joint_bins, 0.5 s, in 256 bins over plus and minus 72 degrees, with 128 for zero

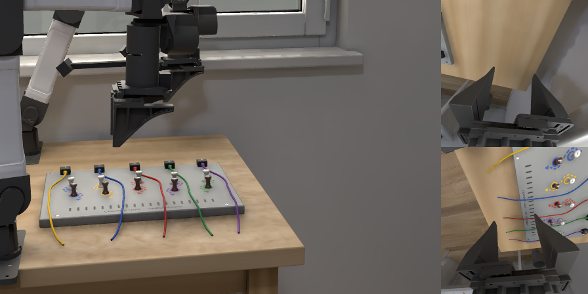R joints 18 1 92 90 89 18, 261 -217 953, -6 0 -100, -1 100 0, 75. L joints -1 24 73 82 87 1, 397 294 911, 1 -5 -100, -3 100 -6, 75. Camera 224 -1475 1290, 17 95 -28, 98 -18 0

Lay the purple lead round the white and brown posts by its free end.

126 134 126 125 128 113 172 128 128 128 128 128 128 255
